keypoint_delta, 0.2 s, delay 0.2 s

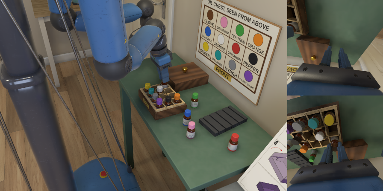R 78 570 904, 19 98 8, -38 0 93, 20. L 44 544 1057, 19 98 8, -39 0 92, 25. Base. Camera 657, -1 59 81, 100 1 0

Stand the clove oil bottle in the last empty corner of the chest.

R500516500505500487494500515 L500500500 B500500500
